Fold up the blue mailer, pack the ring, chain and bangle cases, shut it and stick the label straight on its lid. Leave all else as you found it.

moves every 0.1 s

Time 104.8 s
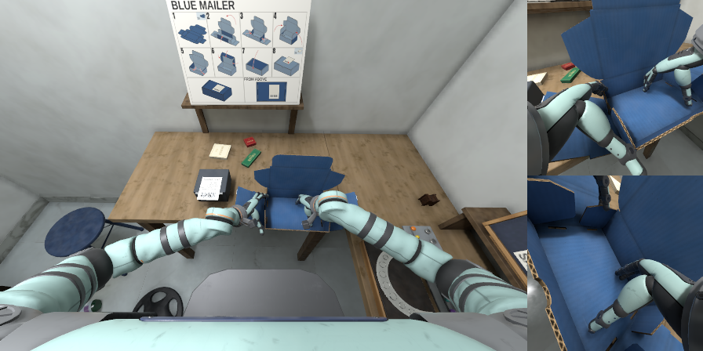C554 R538660324504599490465511593081t513489603i518589604m503590605e603608261 L503652318562578494492498400080t513531589i519391590m503388590e408611265 E500552

L506507499511492499500i496501501
L507506500509489499500m502502501
L508505501507488500500i496501500e525519470
L509505501505486500500i496501500e529517473
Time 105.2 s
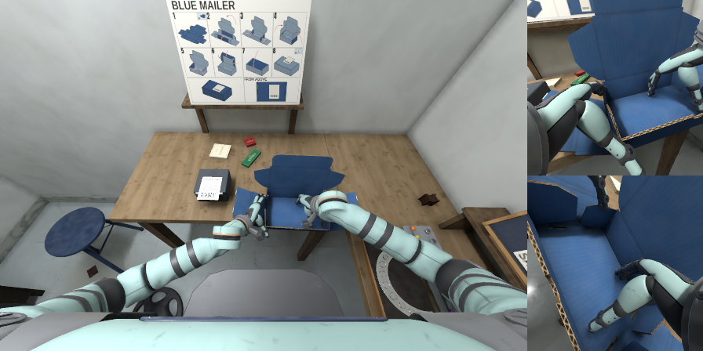C554 R538660324504599490465511593081t513489603i518589604m503590605e603608261 L506655319562577514506513401080t512531589i519390590m503389590e416620252 E500552

L509504503503487500500i498501501m501501501e529514475
L504502504501492500500t501496502i498503502m500502501e518507486
L500499505t501495504m500503502e506502497
L498499505i499503502e500500502
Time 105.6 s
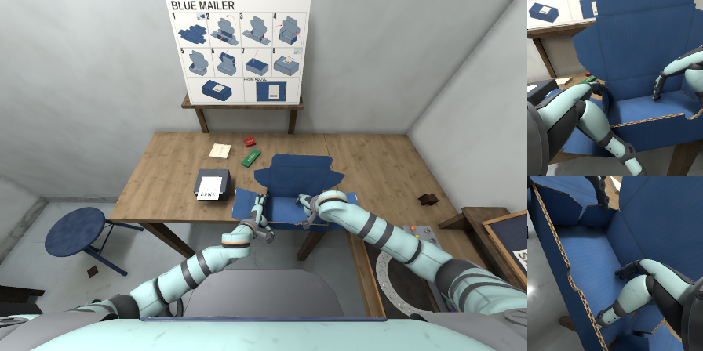C554 R538660324504599490465511593081t513489603i518589604m503591605e602608262 L507655320560576524518516403080t513529590i519392591m503390591e423623246 E500552

L498499504e500500502
Rm500498502 Le500500501
Li498502501m500502501
Lt500498501
Li498502501
Rm500498501 Lt500498502
Rm500497501
Li498501501m501502501
L500500502500500500500t500498501i498502501
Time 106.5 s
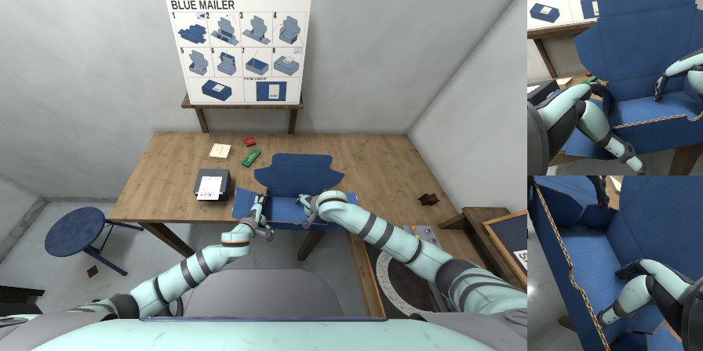C554 R538660324504599490465511593081t513489603i518589604m504590605e603608261 L507655321560576524518516403080t513526594i519395593m503392592e423623246 E500552

Rm500497502 Lm500502502
L500500501i499502501
R501503499
R501493499 Lt499498501
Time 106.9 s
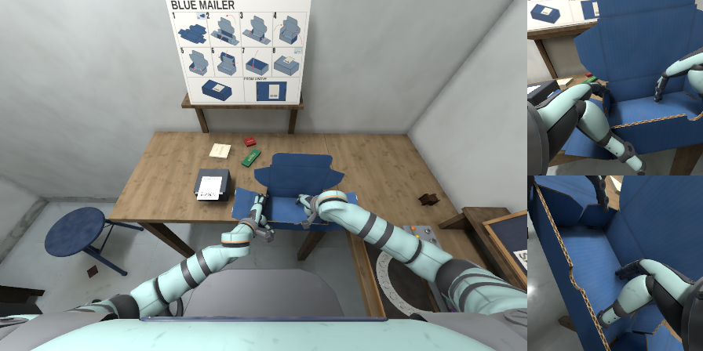C554 R538660324504599490466511593081t513489603i518589604m503591605e603608262 L507655321560576524518517403080t513526594i519397594m503392593e423623246 E500552

R501481499t500503501i500497501m500495501 Lm501502501
R500472500t500508501i500492501m500492499
R502468499500498500500t500511501i500489501m500490499
R513465495502491502500t500510500i500489500m500490499 Lt500501500i498499500
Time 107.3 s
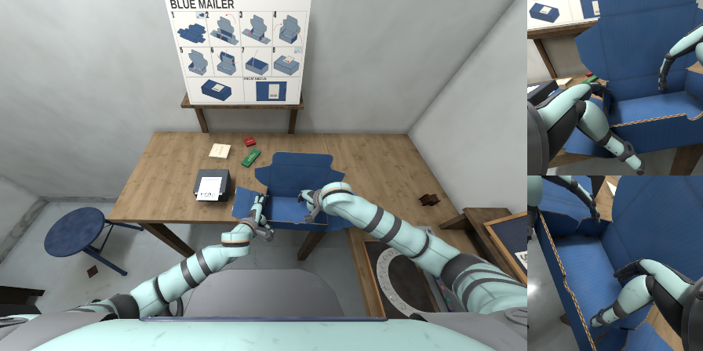C554 R539650323505599488464513593072t513497605i518581606m504582606e605605263 L507655320560576524518516403080t513525594i519398595m503392593e423623245 E500552

R525466492505483504500t500511500i500489500m500489500
R533475489506478505500t500505500i500499500m500496500
R537484488507475507500t500512500i500493500m500496500
R540489488508474508500t500503500i500497500m500498500 Lm500502502
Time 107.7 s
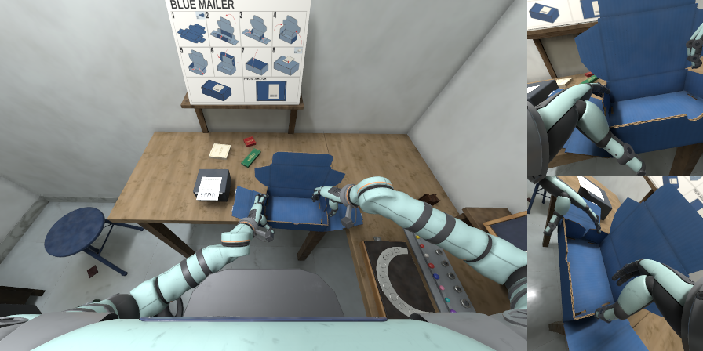C554 R552639319499600498437501578054t513507605i518574606m503573605e622589255 L506655320560576524518516403080t512526594i519397595m503392593e423623245 E500552

R542490488508475508500t500504500i500496500m500495500e531449475
R545493489508478508500t500508500i500495500e522456476
R549496491507482509500t499500500i500499500m500499500e512478471
R553499492507484511500t500506499i500495499m500497499e503503467
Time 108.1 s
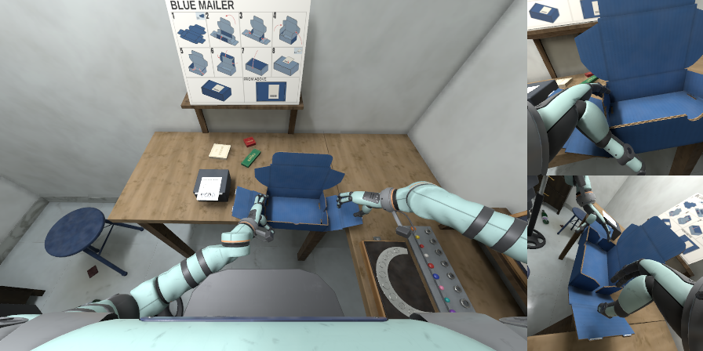C554 R571637315486599507416485552042t513514605i518568606m503569605e632572244 L507655320560576524518516403080t512526594i519397595m503392594e423623245 E500552

R556502491507484513500t500497500i500501500m500499500e496519471 Lt500501500
R550515492507486514500i500501500e489531484
R538532495507489515500e481543498
R523537497506493512500e476546506 Lm501502501
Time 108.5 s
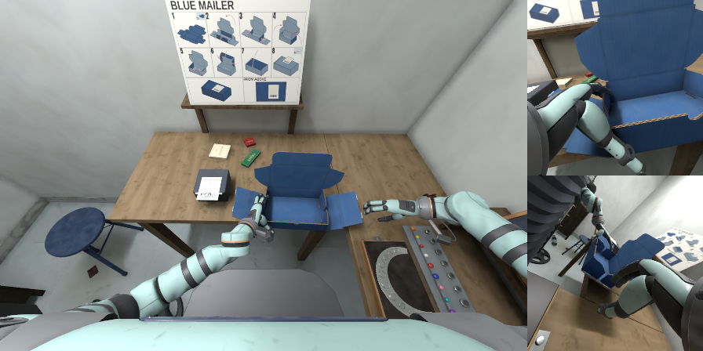C554 R591643313463592512413461530044t513511605i518568605m503568605e628585237 L506655321560576524518516403080t512527594i519397595m502392594e422623246 E500552

R510532499504497508500e476539507
R502519499501499504500e484523506
R500508498 Li499499499
hold
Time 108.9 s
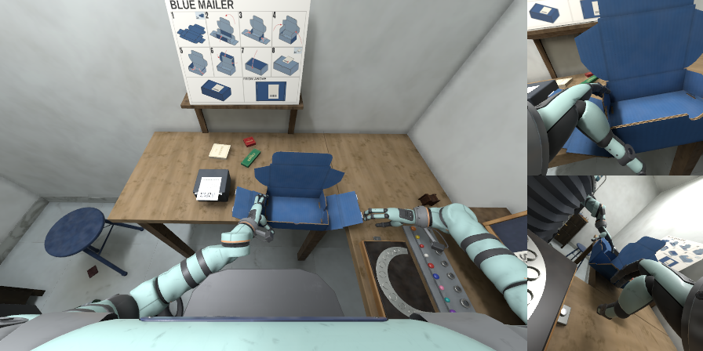C554 R594652312455588514416453526044t513511605i518568605m503568605e621596238 L506655320560576524518516403080t512527594i519397595m503392594e423623245 E500552

hold
R494498502
R487497504500499500500
R481493505500498500500 Li499499500
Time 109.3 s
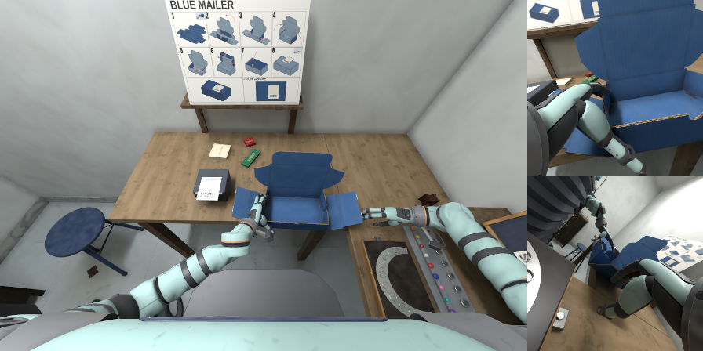C554 R592652313455588513415453526044t513511605i518568605m503568605e620596239 L506655320560576524518516403080t512527594i519397595m503392594e423623245 E500552

R477488505500497500500
R477484506500496500500
R479482508500496500500
R480483510500496500500
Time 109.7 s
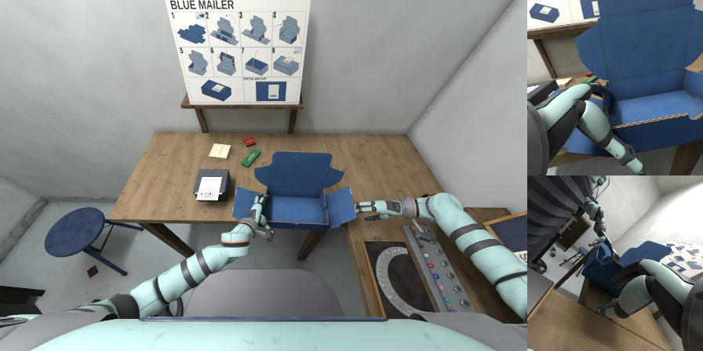C554 R582646316455589511414454521044t513511605i518568605m503568605e621595241 L506655320560576524518516403080t512527594i519396595m503392594e423623245 E500552

R479484512500495500500 Lt500500499
R477486512500495500500m500501500
R476489511501496500500 Lt500501499i499498498m501501500
R475491509501496500500 Lt500499500i499500499m501503501
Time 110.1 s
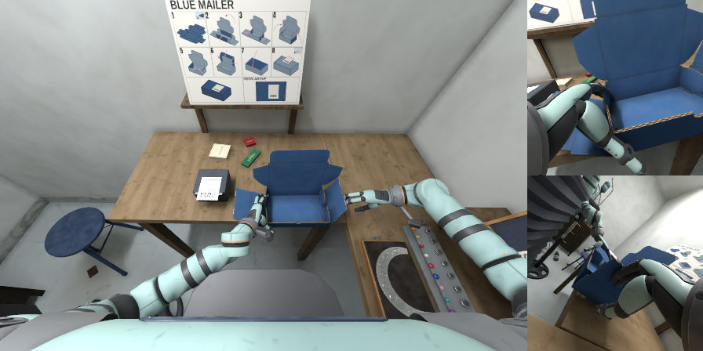C554 R573641321454589508413454515044t513511605i518568605m503568605e620595248 L506655320560576524518516403080t512527593i519396595m503392594e423623245 E500552

R474493507500497501500 Li499500500
R478495504
R483497501500500500500
R487499500
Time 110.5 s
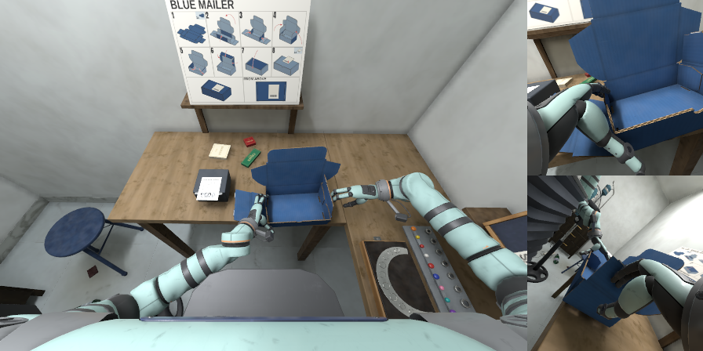C554 R563639324454588507413453513044t513511605i518567605m504568605e617597251 L506655320560576524518516403080t512526593i519396595m503392594e423623245 E500552

R489500500500499500500
R486503500
R483505500500499500500
R483507500i500505501
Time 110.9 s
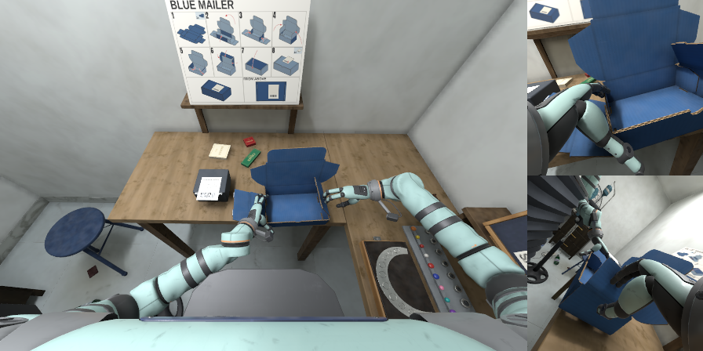C554 R558641324453588506413453512043t513511605i518564605m504568605e615599253 L506655320560576524518516403080t511526593i520396595m502392593e422623245 E500552

R484509500500499500500i500507501
R487508500
R492507501501499499500i500506500
R495505501500498498500
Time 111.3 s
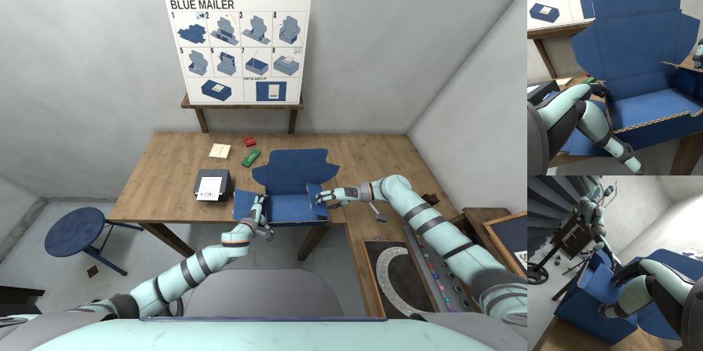C554 R553645324453588505412453510045t513511605i518569606m504569605e612602255 L506655320560576524518516403080t511526593i520396595m502392593e423623245 E500552

R497504502500498496500
R498505505500498493500i500499500
R498507506499498491500i500497500m500499500
R498506504499499488500
